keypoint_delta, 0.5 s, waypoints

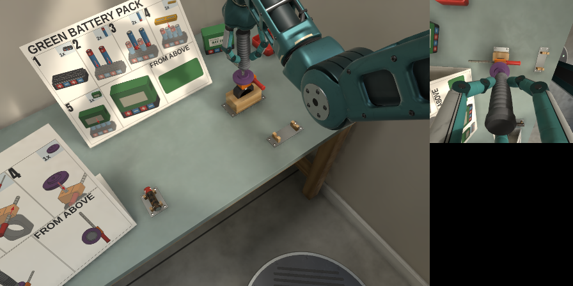R 25 467 573, 0 100 1, 11 1 -99, 27, tips 0 -21 152, 18 10 152, -20 12 152. Base. Camera 650, -9 83 55, 99 10 0

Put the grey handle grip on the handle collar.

R498503504502500485499499514t500510496i487493494m514493494 B501500502
